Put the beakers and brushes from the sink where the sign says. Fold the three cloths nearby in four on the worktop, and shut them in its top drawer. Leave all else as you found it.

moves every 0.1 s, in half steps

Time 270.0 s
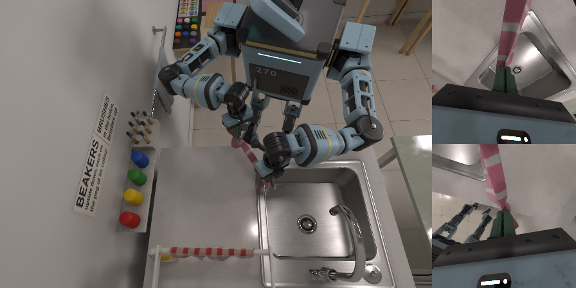C563 R507723370498599484411491455003e446687419 L532720322496599490589509544002e609687344

B517507438
B519507433
B519508432
B517507437
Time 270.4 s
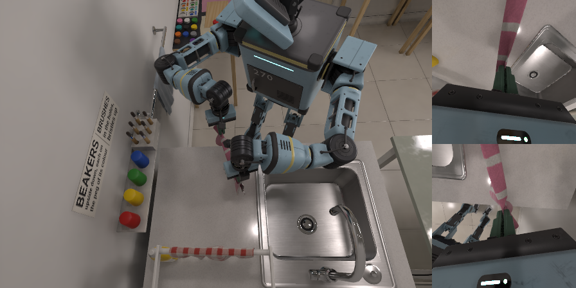C563 R490723374495599484404491474003e440687434 L504720322494599491596508526002e585687330

B514506447
B511505461
B506503477
hold
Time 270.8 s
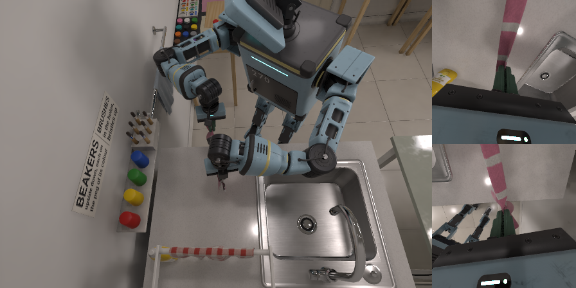C563 R482723378494599485402491484003e438687445 L490720325493599491598508516002e569687323

hold
hold
hold
hold
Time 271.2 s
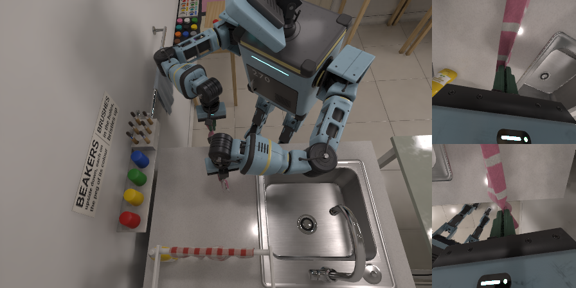C563 R482723378493599485402491484003e438687445 L491720325493599491598508516002e569687323

hold
hold
hold
L500500500
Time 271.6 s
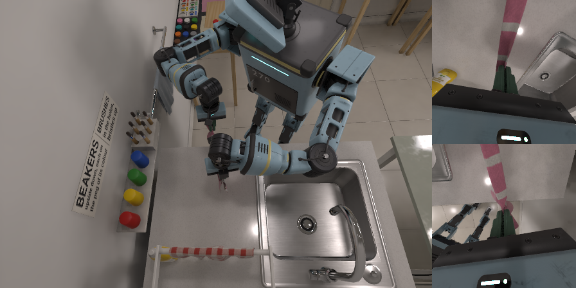C563 R482723378493599485402491484003e438687445 L491720325493599491598508516002e569687323

hold
hold
hold
hold
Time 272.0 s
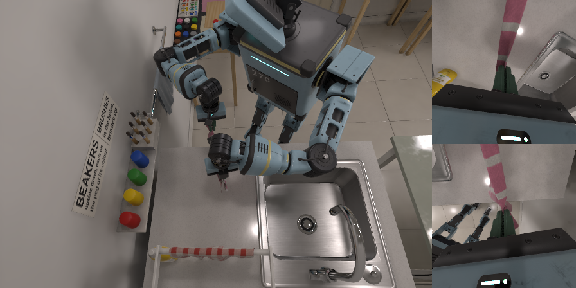C563 R482723378493599485402491484003e438687445 L491720325493599491598508516002e569687323

hold
hold
hold
hold
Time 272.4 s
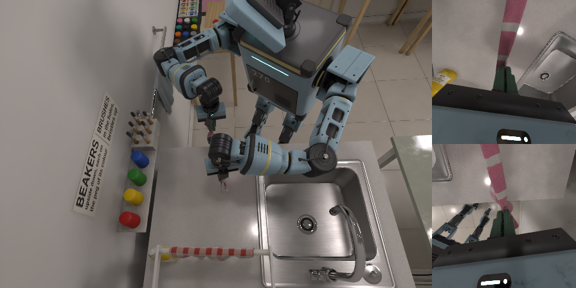C563 R482723378493599485402491484003e438687445 L491720325493599491598508516002e569687323

hold
hold
hold
hold
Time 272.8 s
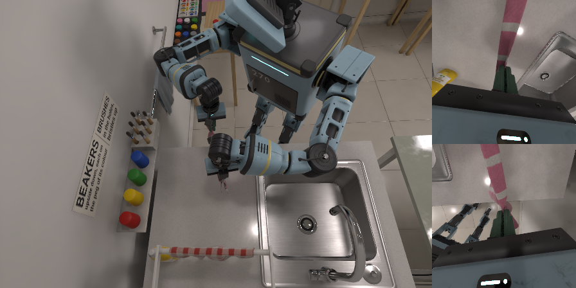C563 R482723378493599485402491484003e438687445 L491720325493599491598508516002e569687323

hold
hold
hold
hold
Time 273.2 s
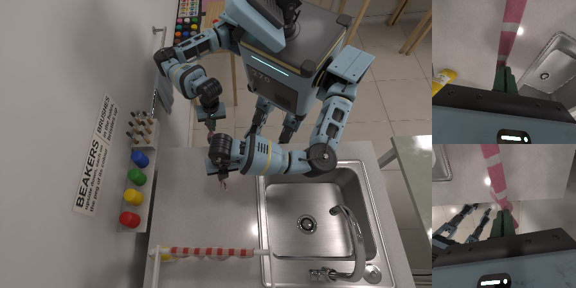C563 R482723378493599485402491484003e438687445 L491720325493599491598508516002e569687323

hold
hold
hold
hold
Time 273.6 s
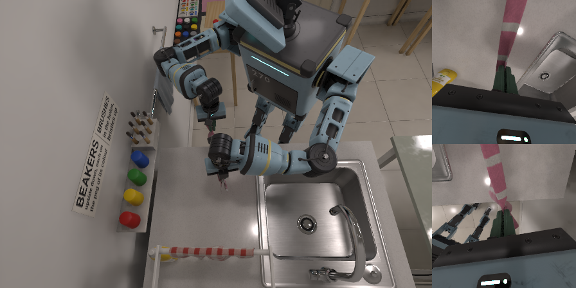C563 R482723378493599485402491484003e438687445 L491720325493599491598508516002e569687323

hold
hold
R511500494500502500500 L510500492500502500500
R525502487500504500500 L522502482498504500500
R539502478500506502500 L536504473498506502500
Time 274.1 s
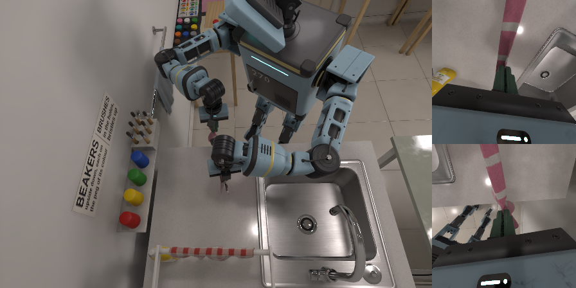C563 R485723377493599485402491485003e439687442 L493720323493599491599508515002e571687322

R549502473498506502500 L546504467496508501500
R555502473498506500500 L551502462496510501500
R555504473498508500500e530480455 L551502464496508499500
R553504472498508500500e531466458 L551504462496508499500
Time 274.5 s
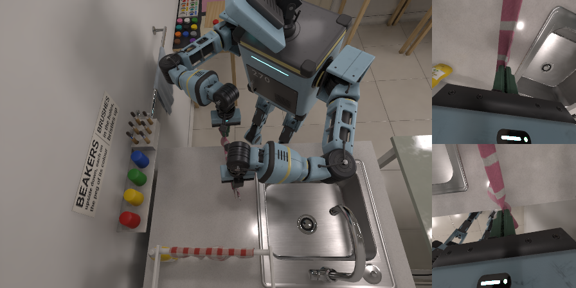C563 R497724370492598484401490491003e445685432 L505721316491599489599509508002e582689318

R552502474498508502500e533474458 L550504459496508501500
R554502475500508502500 L550504459496510501500
R555504473500508500500 L547506463496508501500
R555502473500508500500 L533510468496506501500
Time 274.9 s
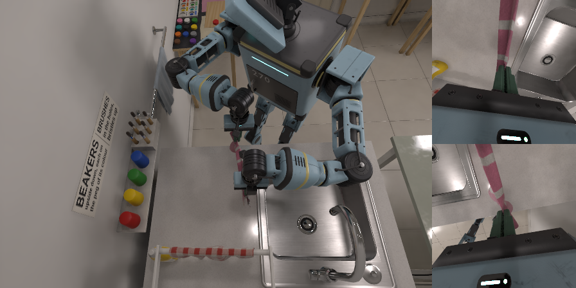C563 R509725364490598483401490497003e454682423 L515722308489599488599511501002e594690315

R550504476498506500500 L515516477496504499500
R534508483498506500500 L497522487
R517514487 L482526496
R499522494500502500500 L475524501
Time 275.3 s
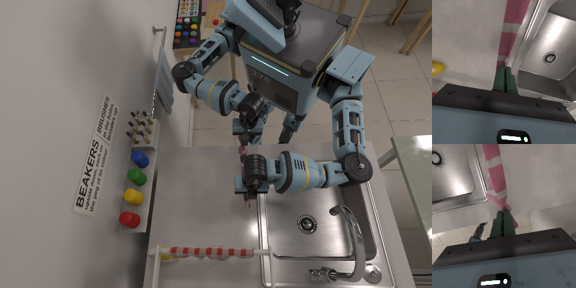C563 R516726360489598483401489500003e460682417 L514726306490599487599510499002e595692315

R486526499 L473522500
R477524501 L473520500
R475520501 L475518501
R475518501 L475518501
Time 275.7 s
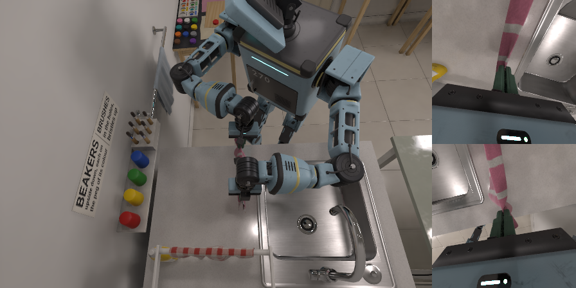C563 R511732360489598483401489501003e458685419 L508731306490599487599510500002e590693316

R475518501 L475518501
R475518501 L476518499
R475518501 L478516499
R475518501 L484516501
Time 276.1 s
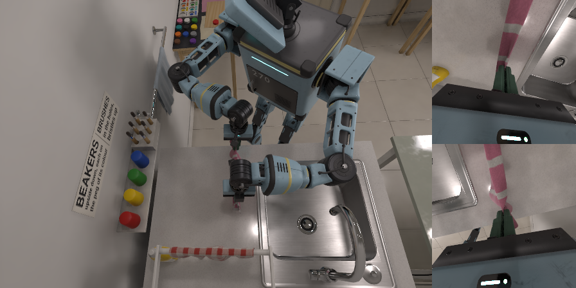C563 R506736360489598483401489501003e455688422 L503735306490599487599510499002e585695318

R475518501 L492514500
R484516501 L506508499
R492512500 L518504500
R506508501 L527504500e528496494
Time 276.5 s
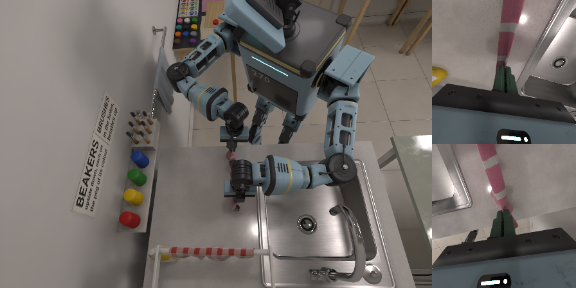C563 R503739360489598483401489501003e453690424 L505737306490599486599511500002e586696317

R518504500 L527504500
R527504500 L521502498
R524504501 L515504499
R520502500 L508500500
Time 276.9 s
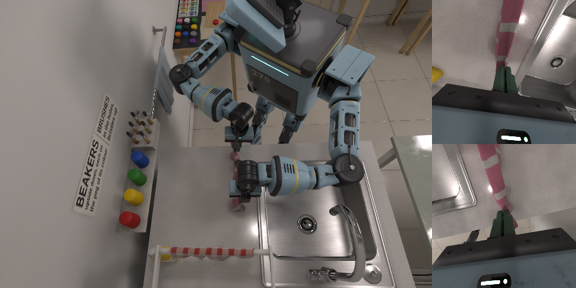C563 R508740360489598483401489501003e455690422 L509737306490599486599510500002e591696316

R515502499
R508502500
hold
hold
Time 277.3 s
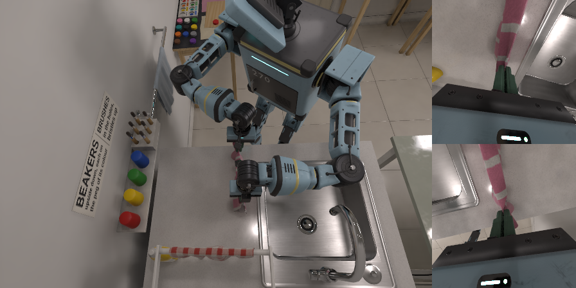C563 R509740360489598483401489501003e456690421 L509737306490599486599510500002e591696316

hold
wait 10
R494504501 L494504499
R487508501 L488508499
R481514502 L482514500
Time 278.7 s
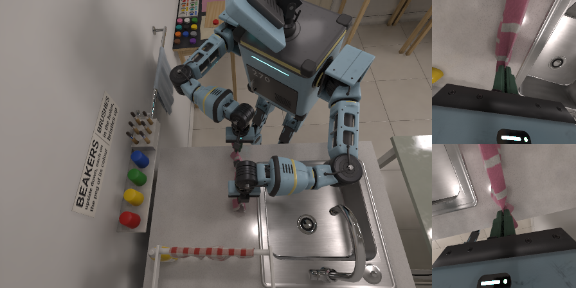C563 R508741360489598483401489501003e456691421 L507738306490599487599510499002e590696317

R475516501e485502515 L476518499
R473518500500500498500e485504515 L474520499
R475520501e484508517 L473520500
R475524501500500498500 L475524501498500500500
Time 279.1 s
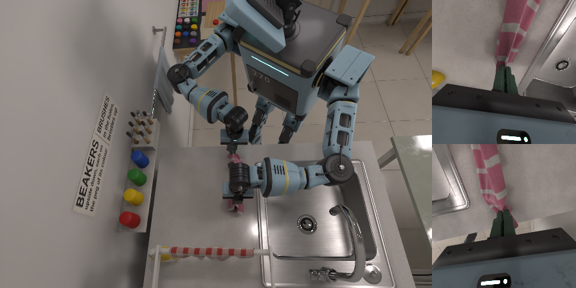C563 R503745360490598483400490501003e452692424 L502742306490599487599510499002e585698318

R475524501 L475526501
R475526501498500498500 L475526501
R475526501 L476526499498500498500
R475524501500500498500 L475526501
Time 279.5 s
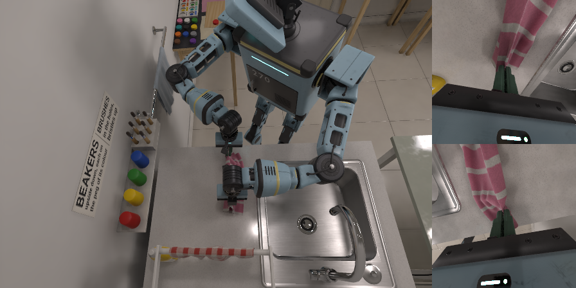C563 R497751360492598482400492501003e450696428 L496748306491599486600509500002e579700320

R473524500500500498500 L475526501
R475526501 L476526499500502498500
R475526501500500498500 L476526499
R479520502 L480520500
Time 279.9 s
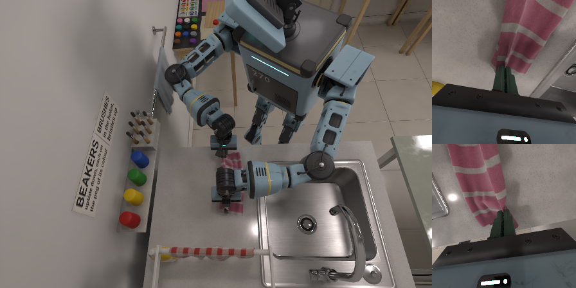C563 R491756360493598483400493500003e448699431 L491754306492599486600508499002e573702323

R485514501 L485514501498500500500
R494508501 L494508501
hold
hold
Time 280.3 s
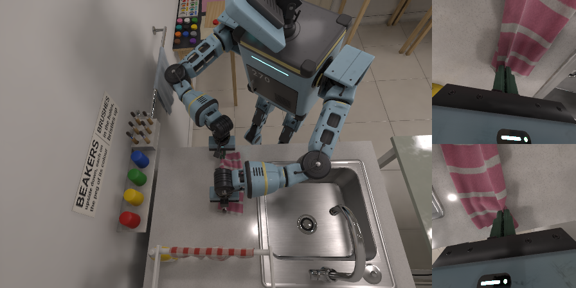C563 R490758360493598483400493500003e447700432 L490755306492599485600508499002e570703324

hold
R496502501498500498500 L496502499500500498500
R492508500499500496500 L492508500501500496500
R487512501501500496500 L485512501501500496500
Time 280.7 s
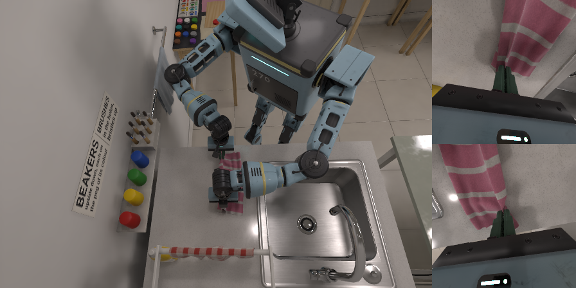C563 R489759360495598482400495500003e446700433 L488756306494599486600506499002e569703325

R484516501501500494500 L482516500499500494500
R482516500499500494500 L480518500499498494500
R479518502499502494500 L480516500499498494500
R482516500499500496500 L484516501499500494500
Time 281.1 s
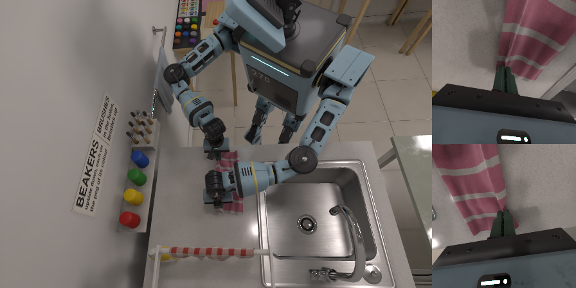C563 R485763361499598483400499501003e445703436 L484760306499599486600501500002e561703330

R486514499499500496500 L485516501
R490512500 L490514500500500498500
R494512501500500498500 L494512501500500498500
R496510501 L496508501
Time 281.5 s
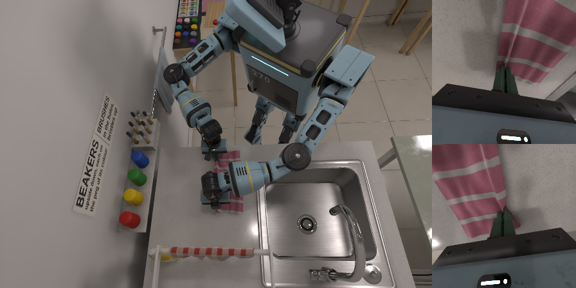C563 R483765360501598482400501500003e444704438 L482763307501599487600499500002e557704333

R496508501 L498508500
L498504500
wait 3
R500504498 L500504498
R500508498 L500508498
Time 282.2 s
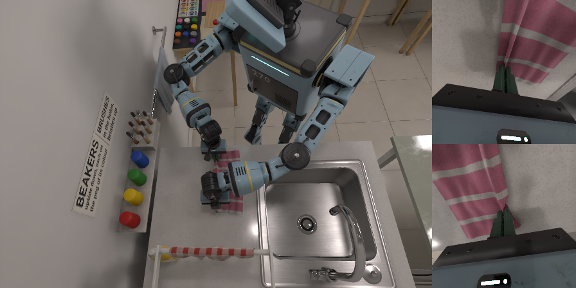C563 R482766360501598482400501500003e444705438 L482763307501599486600499500002e556704334

R500510500 L500510500
R500510500 L500510500
R500510500 L498510500
L498504498
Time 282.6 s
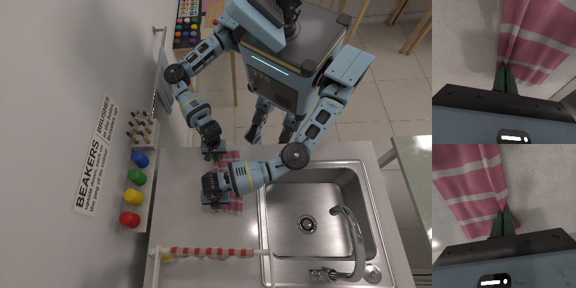C563 R482766360501598482400501500003e444705438 L482764307501599486600499500002e556704334

hold
hold
hold
R498506500500500498514 L497504497500500498514
R494504499500500498510 L494504499500500498510
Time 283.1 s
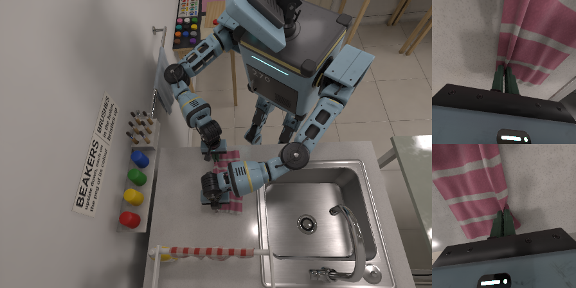C563 R482766360501598482400501500003e444705438 L482764307501599487600499500012e555704334

R492504500 L494504499500500500500
R492502500500500500505 L494504499500500502503
R494502499 L492504500
R492502498500500500505 L492504500500500500506
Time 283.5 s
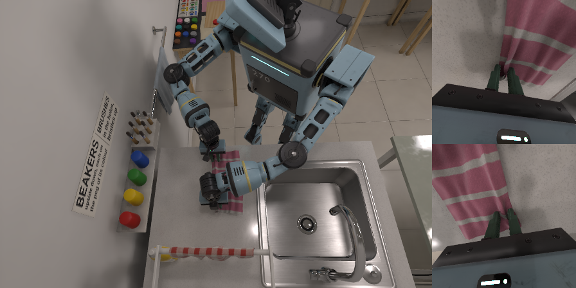C563 R481767361502598482400502500018e444705439 L481764306501599487600499500017e554704335

R492502498 L492504500
R492502500500502500505 L494504501500500500505
R492502500 L494504501
R492502500500500500506 L492504500500500500505
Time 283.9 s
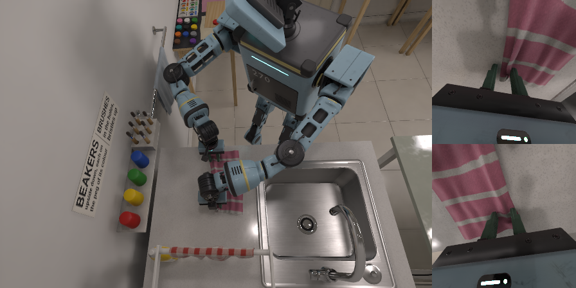C563 R480767361502598482400502501028e443705439 L479764306501599486600499500028e552704337

R492502498 L492504500
R492502498e498492500 L494504501
R494502499
R496500499 L496500499
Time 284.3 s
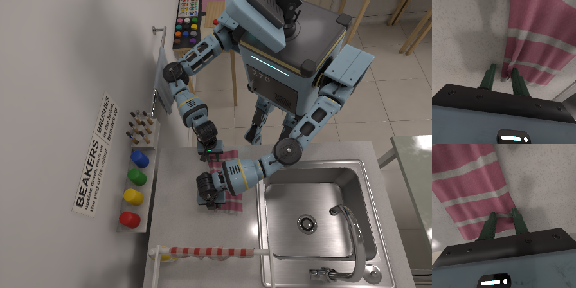C563 R478767360501598482400502501034e443704440 L478764306501599486600498500033e550703338

R500488500 L496488499
R500474500 L498476500
R500464500 L500466500
R500466500 L500468500
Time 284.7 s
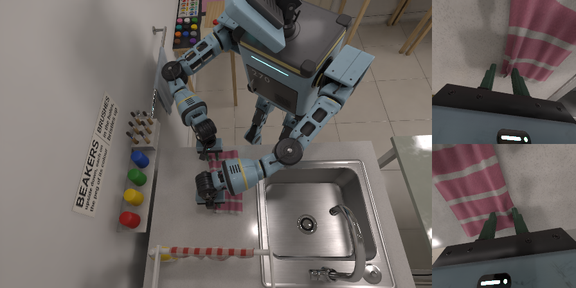C563 R478763360502598482400502501034e442702440 L478761306501599486600499500033e551701337

R502480500 L500480500
hold
R500502500
L500500500
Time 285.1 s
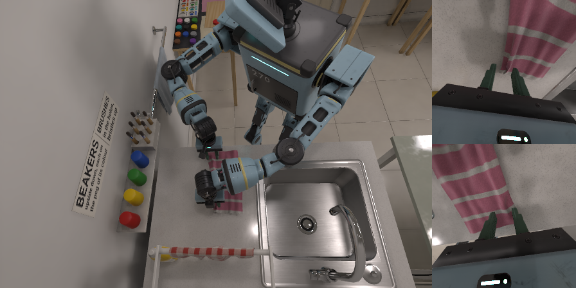C563 R478759361502598482400502501034e442701440 L478757306501599486600499500033e551700337

R500500498
R499500496500494500500 L505500503502494500500
R499500494498486500505 L511500506504486501505
R498498489498476502500 L517500508505476503500
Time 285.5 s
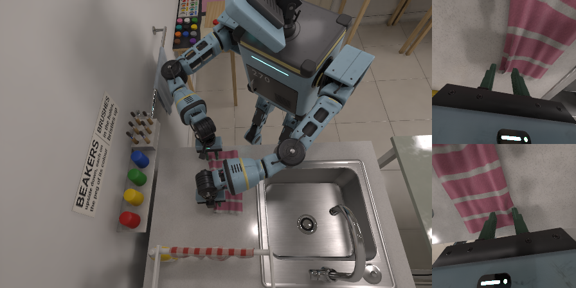C563 R478759360503598482400502496036e442701439 L479757307501599488600499505038e552701336

R496498489498470502500 L520498510505470503500
R497498487496466499500 L524496511506468501500e527502479
R497498487496466499500 L522496513508468502500e527500479
R495498487498468500500 L522496513507468504500e528506482
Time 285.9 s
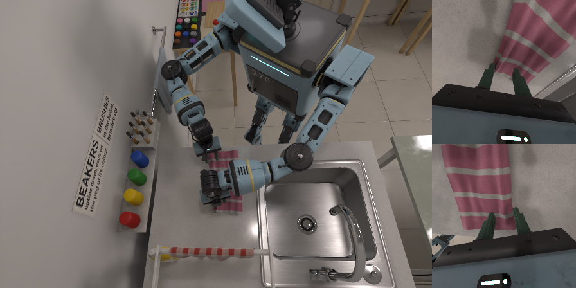C563 R477759357507598481404501472039e442701439 L483756310501600493596501528038e558701331

R497498487498468500500 L522498513507468504500e528510482
R497496485496468499500 L522496513507468504500e528508483
R499500487496468499505 L524500513508468502505
R495496487496466499500 L522494513508466502500
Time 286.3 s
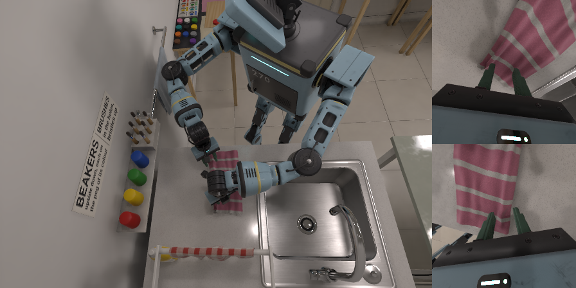C563 R477758354512597481414501450044e443700438 L488756312500600498587501550042e565703328

R497498487498466500497 L522498513507466504500
R499500485498468500500 L519500516507468504497
R502500482498468500500 L516500520505468503500
R502502480498468500500e515494479 L512500523503468505500
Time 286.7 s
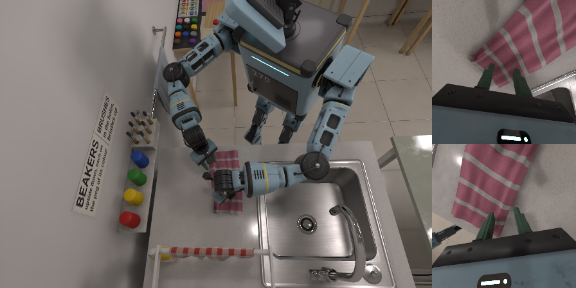C563 R477758351517597483429500430041e445701435 L492755316497600503571500570040e571706325

R505502478498466500500e518494473 L509502524501468504500
R503500476500466500500 L507502524501466504500
R505502477500468500505 L507504526503466503500
R505502477500468500500 L509502524503468505505
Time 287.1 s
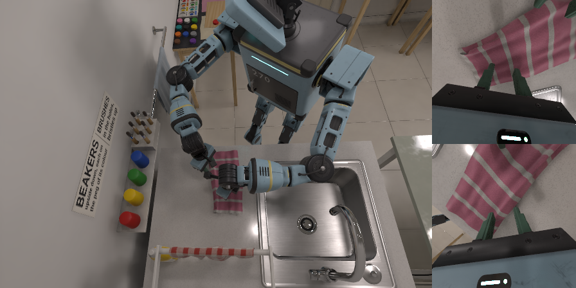C563 R477758347521597487446500416041e450700429 L494756321493600503554502584040e575709324

R505502478500468500500 L509500524501468504503
R505502478500468500500 L509502526501468504500
R503502476498466500500 L507502526503466505500
R503502476498466500500 L509504526503466505500e515508497
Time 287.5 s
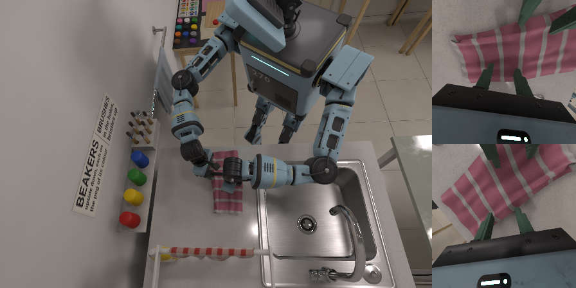C563 R479759341525597493471500404046e456700422 L496756327488599502529502596043e579713324

R505502478500468500500 L509502526503468505500e513508497
R503502476500468502500 L509500524501468504500
R503504478500470502500 L510504522502468502505
R502508482500476500500 L506510518502476502500
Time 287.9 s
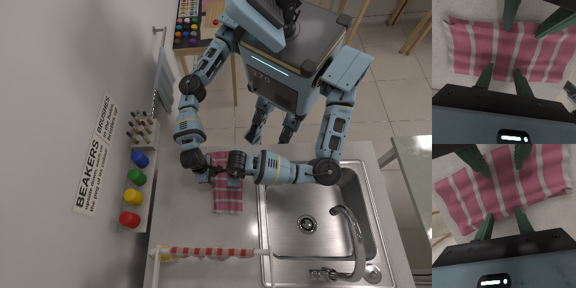C563 R480759337526597498492500400046e465699415 L498756332485599500508501600045e582715324

R501516488500484500500 L503518513502484502496
R501522494498492500500 L500520508
R500518498 L500518502500498500500
R498510500 L500510500
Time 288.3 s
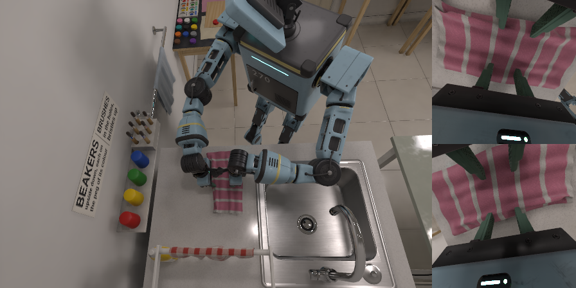C563 R480763335526596500503500400046e470701412 L498760334484599499497500600044e583718324

R500504500
hold
hold
R500510500 L505512505
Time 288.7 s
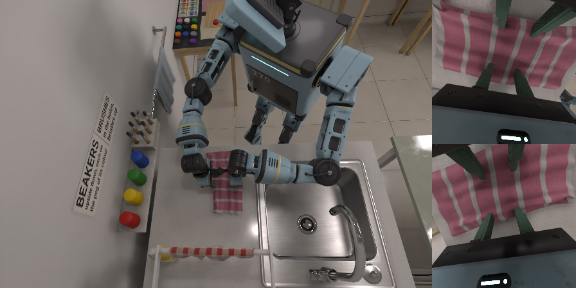C563 R480764335526596500503499400046e470701412 L498761334484599499498500600044e583718324

R498518500 L508520510
R500518500502498500497 L507520508
R500510500 L504514501
R500510500 L502512500
